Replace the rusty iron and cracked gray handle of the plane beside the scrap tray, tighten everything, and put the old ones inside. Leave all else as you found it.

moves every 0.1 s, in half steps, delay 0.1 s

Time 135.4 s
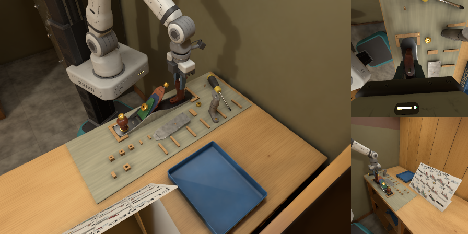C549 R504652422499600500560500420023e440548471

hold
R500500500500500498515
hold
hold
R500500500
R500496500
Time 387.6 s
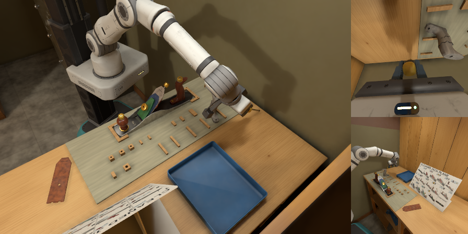C549 R557649387546582535440500580030e468580433

R476572482
R483564488
R487556491
R493544495
R496532496
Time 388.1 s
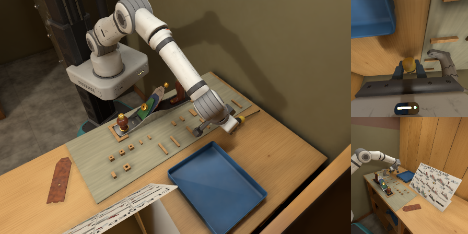C549 R551666383546582535440500580029e468585428

R498516500
R498506500
hold
hold
R500500500500500502511
hold
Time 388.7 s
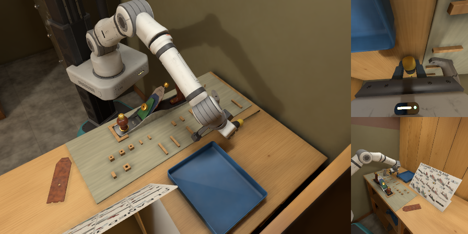C549 R551670382546582535440500580029e468586427

hold
hold
R496490496
R487474491
R478462484
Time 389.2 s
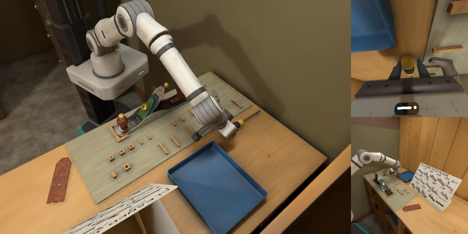C549 R550670382545582535440499580040e468586427

R476460484
R481468486
hold
hold
hold
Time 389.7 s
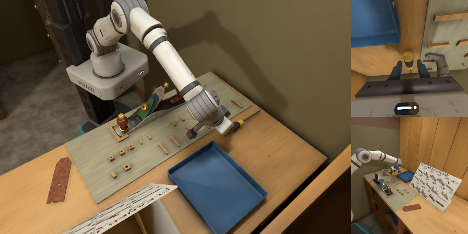C549 R546662379546582534440500580040e465583427

hold
R500498500500500500497
hold
hold
R500500502500500500497
R500500502500500500497
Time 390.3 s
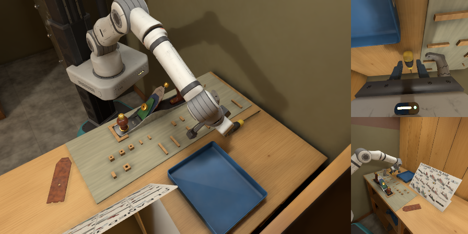C549 R546662379545582535440499580037e465583427

R500500500
R500500500500500498497
hold
R498498500500500500497
hold
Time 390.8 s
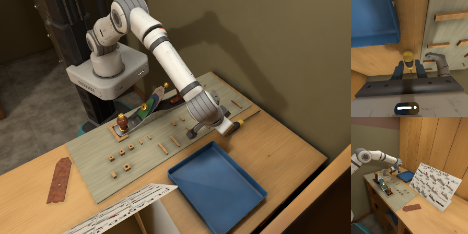C549 R546662379546582535440500580031e465583427

R500500500500498500497
hold
R500500500500500500497
hold
R500498500500500500497
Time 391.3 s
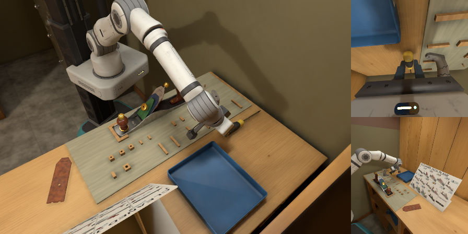C549 R546662379546582535440500580022e465583427

R500500500
R500500500500500500497
hold
R500500500500500500497
hold
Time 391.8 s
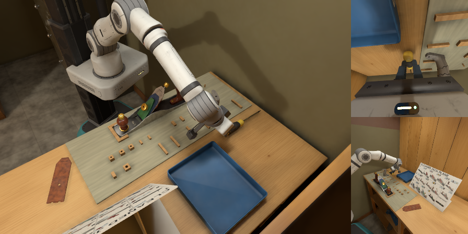C549 R546662379546582535440500580016e465583427

R500500500500500500497
hold
R500498500500500500497
hold
R500500500500500500497
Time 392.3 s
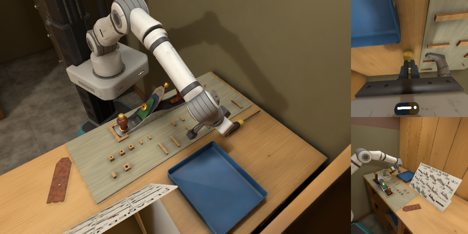C549 R546662379546582535440500580005e465583427

hold
R505500508
R518500520
R525500526
R522504524
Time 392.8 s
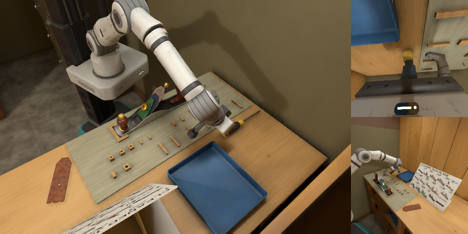C549 R548662380546582535440500580000e466583428

R515506513
R512506503
R511508493
R513508485
R514508481
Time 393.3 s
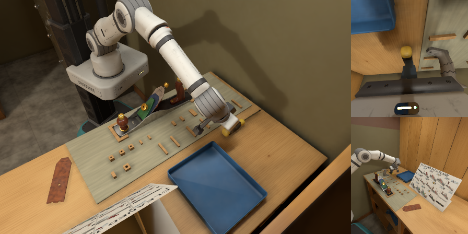C549 R551662383546582535440500580000e468584428

R516510482
R516510482
R516510482
R515508485
R511506485
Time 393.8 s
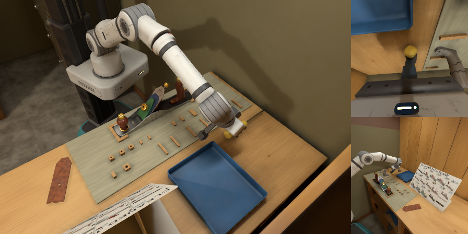C549 R555662378546582535440500580000e470590425

R505498486
R495488486
R491482489
hold
hold
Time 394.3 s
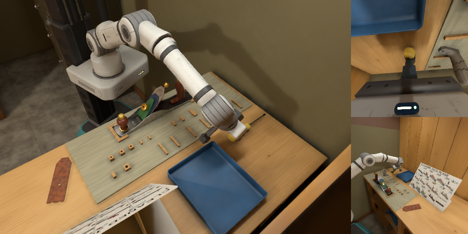C549 R555661375546582535440500580000e470593423

R498500500
hold
hold
R502498502505526516540
R503498506511552533500
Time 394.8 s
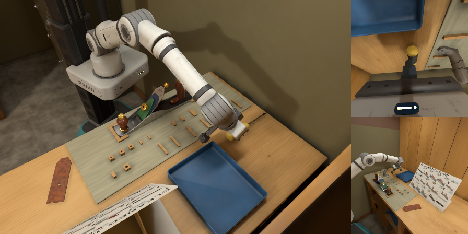C549 R555660374546582535440500580000e470592423

R505494510512576547500
R505494510511590551500
R505490510507602550500
R505488510502606544500
R505490510498606538500
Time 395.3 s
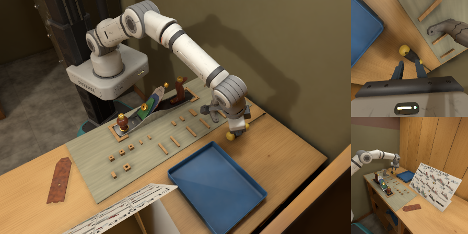C549 R556659376529594517506480598036e474588431

R507490509493608535500
R505492512487610529500
R505496512482610524500
R505502512475610516500
R503508510471608511500
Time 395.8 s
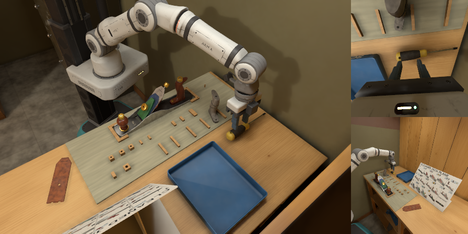C549 R557657379505600492586500550040e481588439

R503512508464608505500
R503516506458606502500
R503520506453604496500
R501522506449598493500
R498518502451584489500
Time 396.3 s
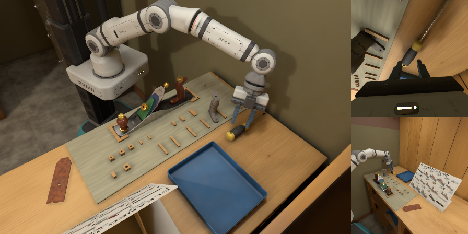C549 R558660381480592466591504458040e490593446

R500516502459566488500
R500508502475538492500
R500502500490516497500
hold
hold
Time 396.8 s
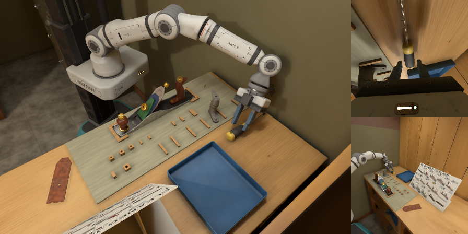C549 R558663381466582454560481423040e496600449

R491512493
R487524485
R484528481
R489522487
R493512493
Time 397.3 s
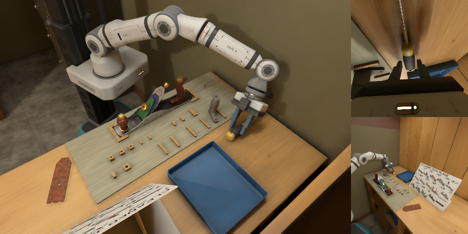C549 R556667379466582454560481422040e495600448

hold
hold
hold
R500498502500500500493
hold
R500498500500500500493
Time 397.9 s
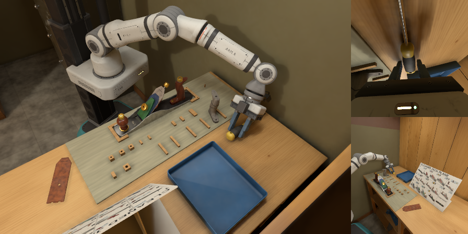C549 R555669378466582454560481423037e495601447

R500500500500500500493
hold
R500500500
R500486500502498500493
R500464500502496500504
R513438491510474497500
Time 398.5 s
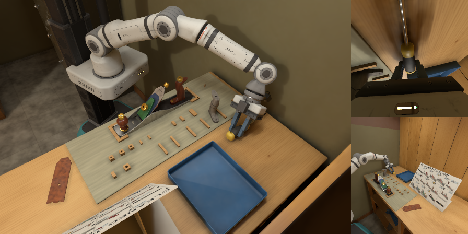C549 R555668378466582454561481423031e495600447

R536424477524438494500
R560430456529410489500
R581450440525394488500
R592480431513388487500
R592508427501388486500
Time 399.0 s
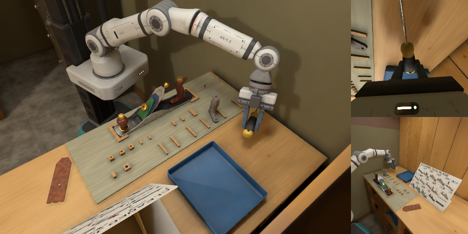C549 R566653370497591459593487464031e490596443

R581528424490392483500
R569548423480394484500
R550558433477410486500
R528554453479438490500
R514542475485466493500
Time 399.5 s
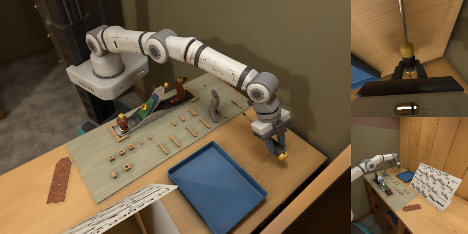C549 R585661352541586470582480553031e489615429

R503536490494486497500
R502530498
R500516500
hold
hold
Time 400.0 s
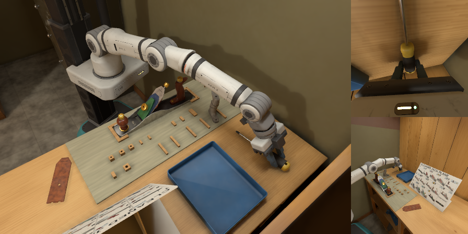C549 R587669349548583471572481566031e488618426

hold
R500500502500500500528
hold
hold
hold
hold
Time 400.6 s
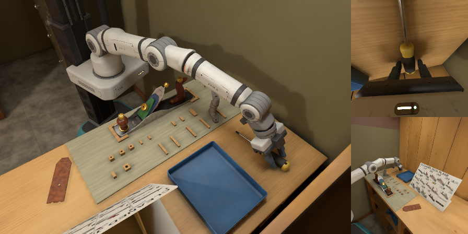C549 R587669349548583471572481566048e488618426

hold
hold
hold
R494492503
R483474508
R467454513502502502500
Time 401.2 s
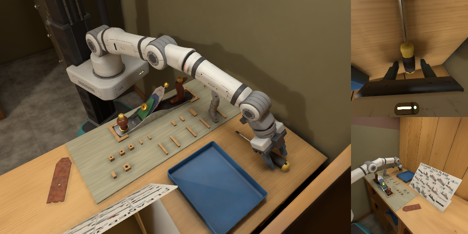C549 R587668349548583471572481566059e488617426

R449442515504504504500
R427446509509506507500
R402456501511508509500
R385468497513510509500
R379480495513510509500
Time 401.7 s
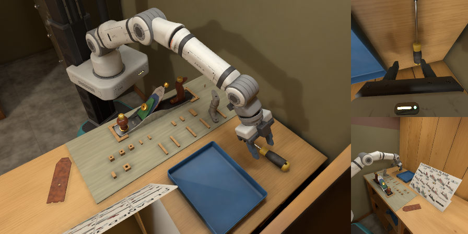C549 R569656351543586474576480562059e479595430

R377488491513510509500
R374494490511510509500
R374496490511510509500
R374498490511510509500
R374502488511510509500
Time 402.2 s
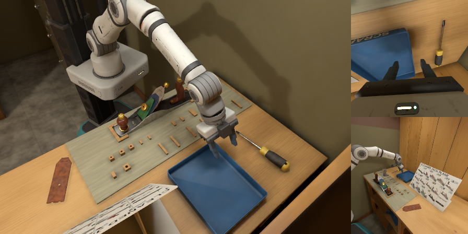C549 R537654349535591479583480552059e463577431

R376506487511512507500
R376506489509512507500
R376506489509510509500
R376506487509510509500
R376508487509512509500
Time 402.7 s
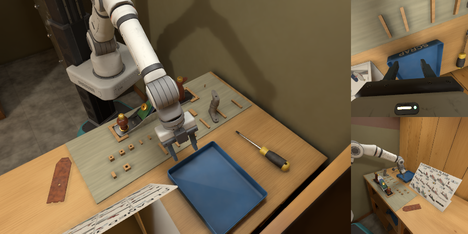C549 R506655347527595484588482543059e448569432

R376510487509512509500
R376512489509510509500
R376512489509510509500
R378512489507512509500
R378514489507512509500
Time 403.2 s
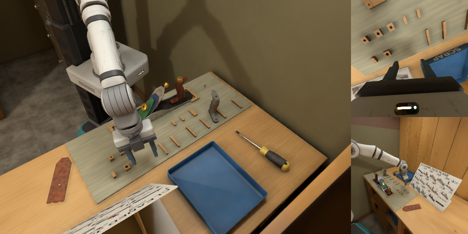C549 R474658344519598489593485533059e436565431

R378516489509510509500
R376514489509510509500
R376516489507510509500
R377518491507512509500
R377520491507512511500
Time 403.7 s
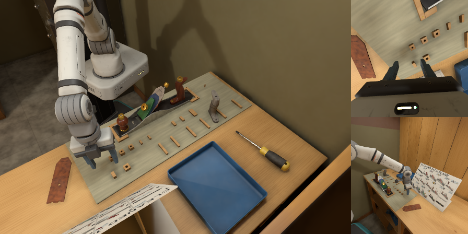C549 R443662341511599494597491523059e425565428

R379518491507510511500
R381518493507510511500
R391518496505510510500
R413518498505508510500
R442510499
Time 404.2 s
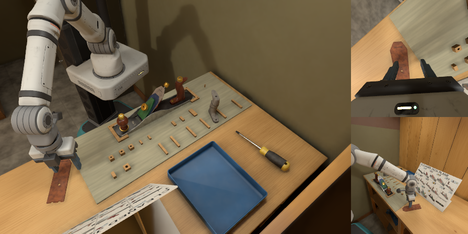C549 R414667339503600499599498513059e414568423

R474506498502502504500
hold
R502500500
hold
hold
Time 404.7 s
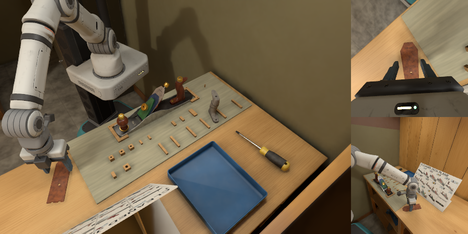C549 R408668339500600501599500512059e412570422

R502510498
R504520498
R504524498
R502516500
R500508500
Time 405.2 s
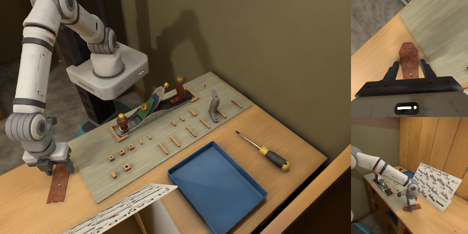C549 R409671339500600501599500512059e412571421

hold
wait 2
R500500502500498500493
hold
R500500500
R500500500500500500493
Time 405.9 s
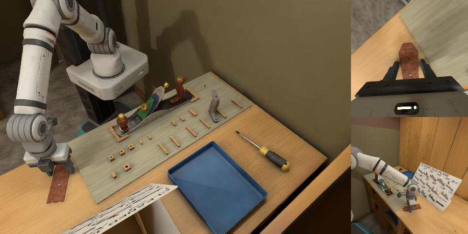C549 R409672339500600501599500513054e412571420

hold
R500500500500500500493
hold
hold
R502488500
R504468504500502500500
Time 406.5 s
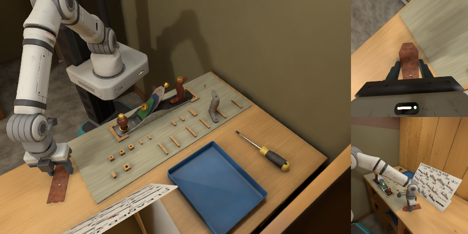C549 R409672339500600501599500513050e412571420

R523442510
R550426521498504500500
R577422527500506500500
R593424529500508500500
R601432527500508500500
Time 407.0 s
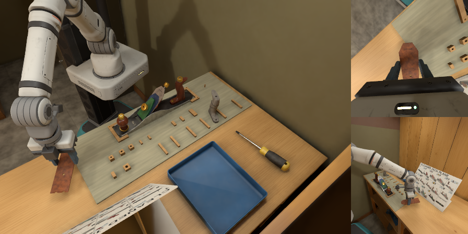C549 R418659342500600500600500510050e416565428

R607440526500510500500
R611448524500510498500
R614458519500508498500
R618466517500508498500
R622474513500508500500
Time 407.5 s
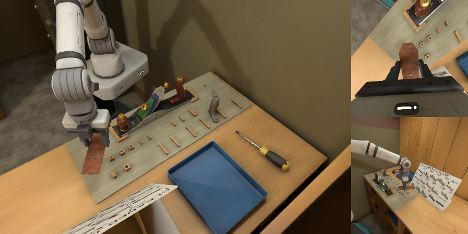C549 R445644349500600500600500502050e427560435

R624482511500508500500
R625488506500508500500
R625496504500508498500
R625502500500508498500
R622510497500508498500
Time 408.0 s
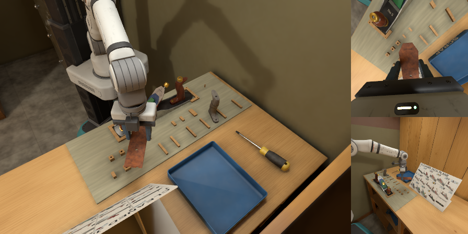C549 R477640351499600500600501494050e440564434

R624518492500508500500
R621526489500506500500
R619534483500506498500
R608546474
R597560461500504498500
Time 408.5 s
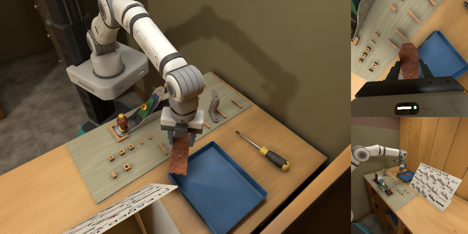C549 R508645349499600501599501488050e457579425

R570564457
R537560462
R510540473
R501518486
hold
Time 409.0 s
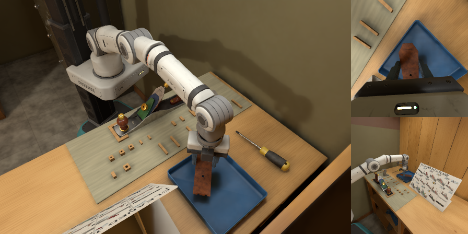C549 R523659340500600501599500486050e469605415

R498498500498500500500
hold
hold
hold
R502514500
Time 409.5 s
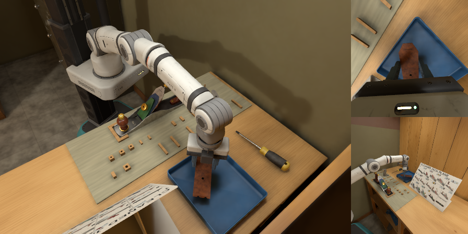C549 R523660339500600500599500486050e469605414

R502532500
R502544500
R500540500
R500532500
R500524500
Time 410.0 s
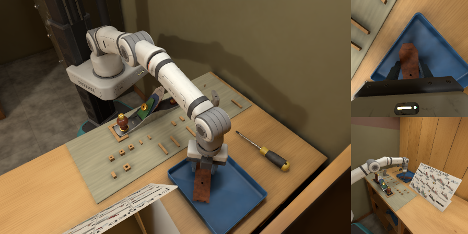C549 R523669339500600500599500486050e469606414

R500512502
R500504502
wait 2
R500504500502500500510
R500504500502500500507
hold
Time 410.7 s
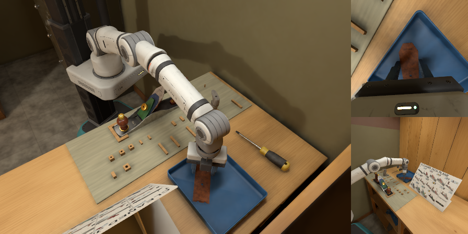C549 R524671339500600500599500486050e469606414

R500502500
hold
hold
R500488500
R500464500
R503440508500512496500
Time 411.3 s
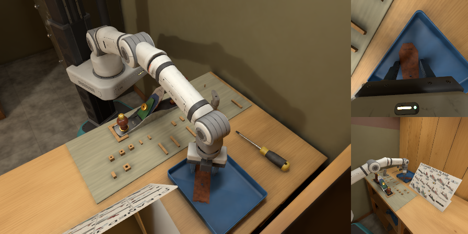C549 R524671339500600501599500486057e469607414

R508428519503532492500
R510436545509550485500
R511460573512560481500
R509476598516564476500
R511490615522566474500
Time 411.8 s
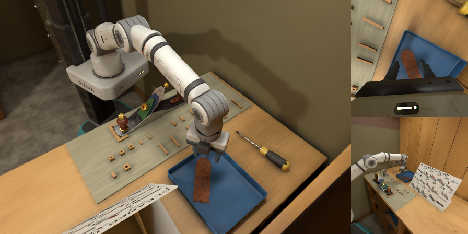C549 R526657348510599504590493457057e465592420

R510498624527564471500
R510506632531560469500
R510508632535556467500
R514510629539550464500
R516508623541544462500
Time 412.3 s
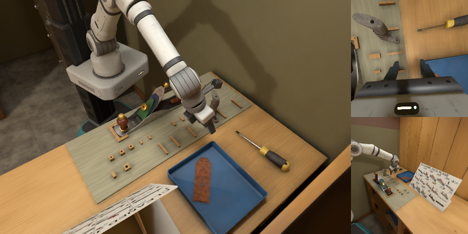C549 R528657379539591514551491414057e454566439

R518506605539534464500
R517502579531524469500
R514500541518512480500
R505498516
R502498502502498498500
